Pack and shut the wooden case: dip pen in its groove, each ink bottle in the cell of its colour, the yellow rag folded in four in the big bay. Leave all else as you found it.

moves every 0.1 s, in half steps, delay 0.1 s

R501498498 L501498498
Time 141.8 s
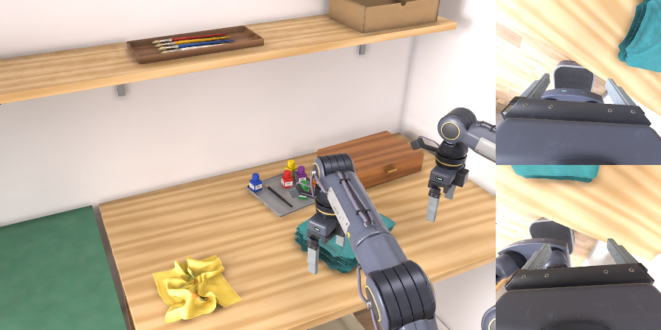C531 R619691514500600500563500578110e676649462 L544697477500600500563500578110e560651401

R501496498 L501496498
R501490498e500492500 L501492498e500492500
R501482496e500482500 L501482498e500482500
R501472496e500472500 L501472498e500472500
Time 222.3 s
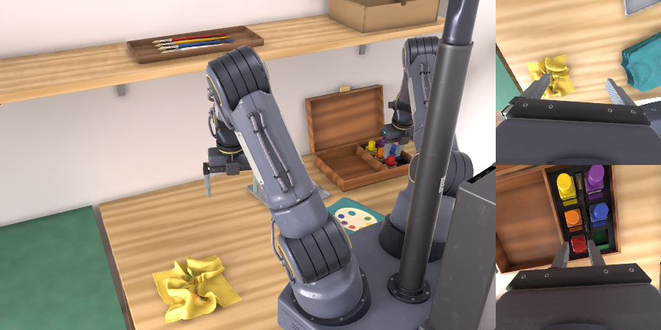C531 R622720637493597523596500528036e612606568 L489685527499600507599500511110e496581459

R394484444500478500500
R385496439500476500500
R382502436500476500500
R382502436500478500500
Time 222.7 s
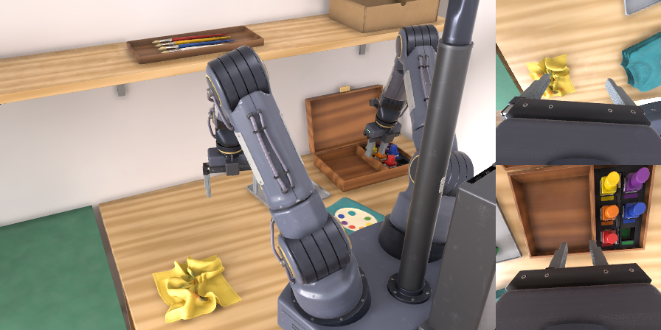C531 R600717626490597522591500542042e603599562 L489685527499600507599500511110e496581459

R380502435500478500500
R382502436500476500500
R383502438500476500500
R383502438500476500500
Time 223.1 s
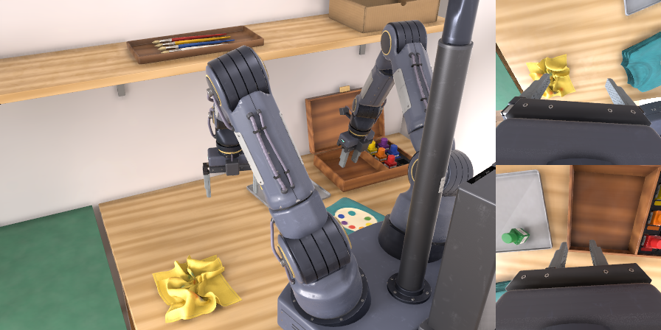C531 R575718613486597520582500557042e592596557 L489685527499600507599500511110e496581459

R384502436498476499500e429498473
R389502440500478500500e431502472
R409500450499482502500e445504474
R434500463499488502500e462504482
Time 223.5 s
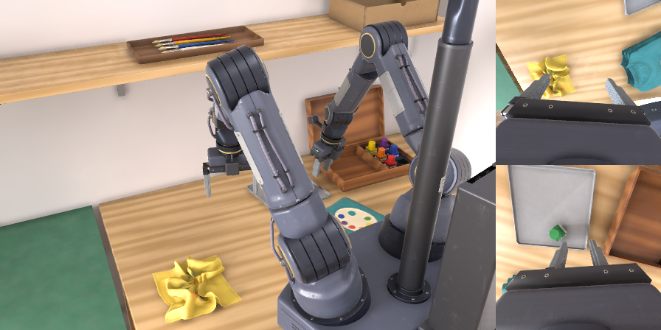C531 R552719601484597518572499569042e578596551 L488685527499600507599500511110e496581459

R464498480500492500500
hold
hold
R503500499
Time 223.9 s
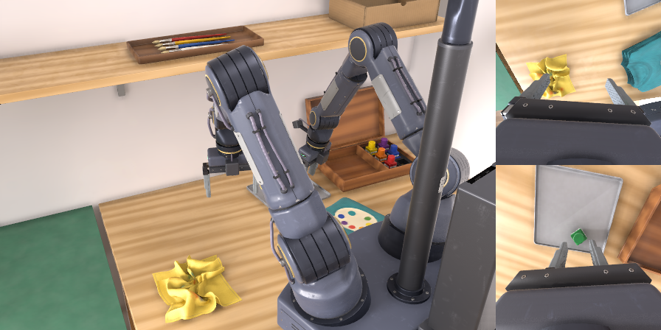C531 R545719598483597517569500573042e575596550 L488685527499600507599500511110e496580459

hold
hold
R501498498
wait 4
R502500501
hold
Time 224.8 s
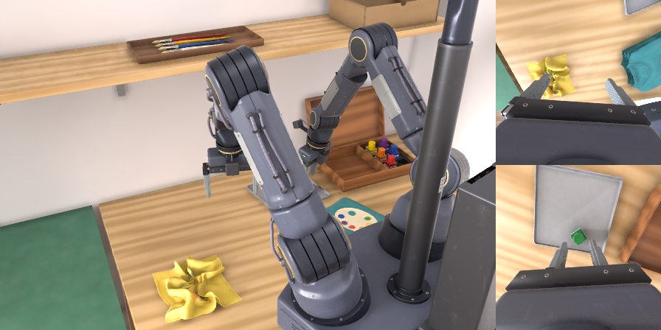C531 R545719598483597517569500573042e576596550 L488685527499600507599500511110e496580459

hold
hold
R494516505
R490534512500502500500
R491544510
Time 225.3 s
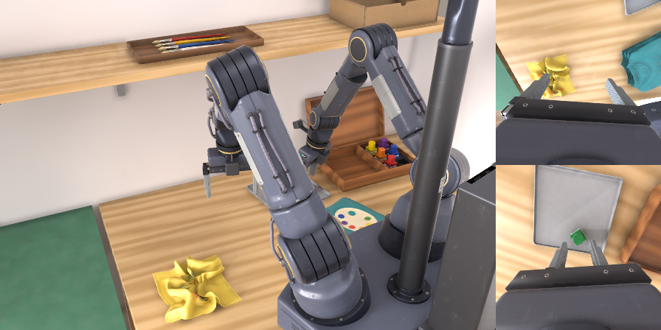C531 R544721599483597517569500573042e574599552 L489685527499600507599500511110e496580459

R497538503
R500522500
hold
R501500498
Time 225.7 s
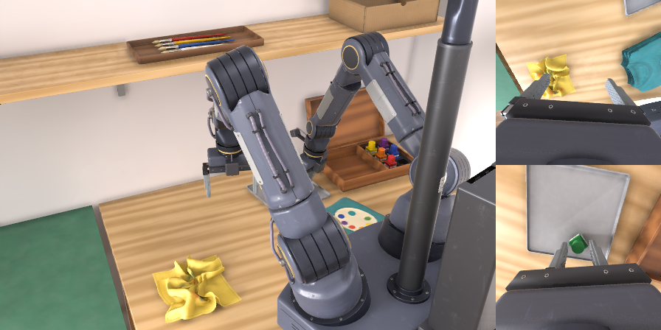C531 R543728600483597517569500572042e573603555 L489685527499600507599500511110e496580459

hold
hold
hold
R503498499500500500477
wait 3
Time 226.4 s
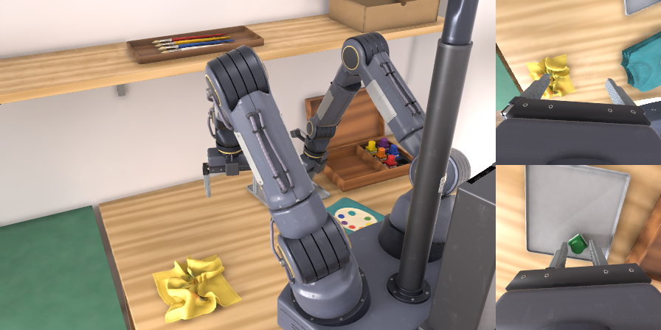C531 R544728600483597517569500572042e573603555 L489685527499600507599500511110e496580459

hold
hold
hold
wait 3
R501466498
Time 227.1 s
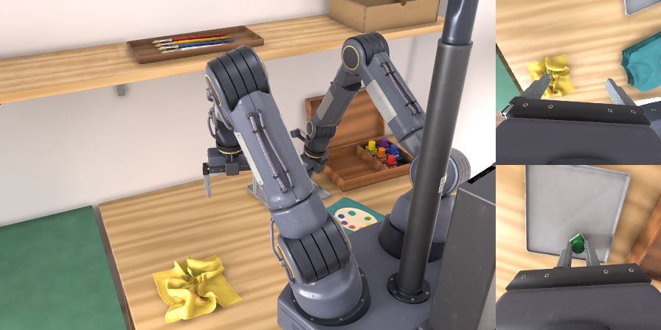C531 R544728600483597517569500572023e573603555 L489685527499600507599500511110e496580459

R503430499
R510402503500502500500
R526402510500506500500
R564432529500518500500
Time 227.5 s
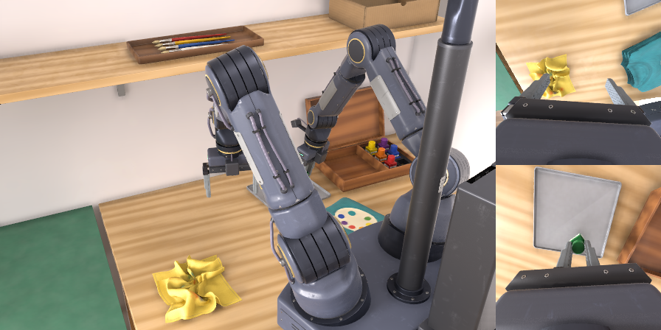C531 R545714600483597517570500572023e578593547 L489685527499600507599500511110e496580459

R605472548500530500500
R628494559500538500500
R628500559500538500500
R626500559500536500500
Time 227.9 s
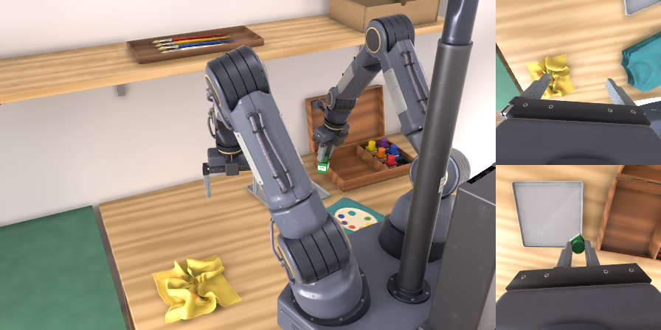C531 R566708610487597520584500555023e588591550 L489685527499600507599500511110e496580459

R626498559500536500500e537514528
R630496560500538500500
R629498557500538500500
R629498557503536499500
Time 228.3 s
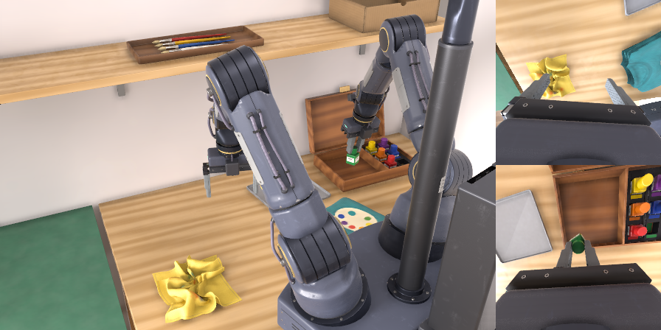C531 R592708623492597522595501531023e597594557 L489685527499600507599500511110e496580459

R629498557503536499500
R627498557501536498500
R627500557500538500500
R616514551500534500500
